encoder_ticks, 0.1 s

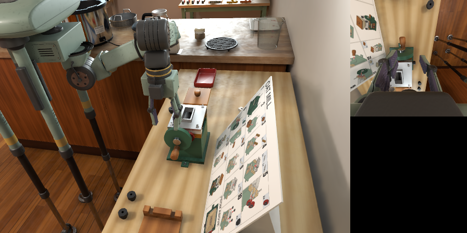R joints -7 109 70 88 -110 -109 11, 613 -325 190, 0 0 -100, -99 14 0, 54. Torso joints 618. Base. Camera 750 -908 645, -15 79 -60, 99 12 -9
1965,3291,2850,3049,801,808,2172,54,618,0,0,2048

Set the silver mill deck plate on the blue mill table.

1881,3290,2843,3065,795,807,2228,54,618,0,0,2048
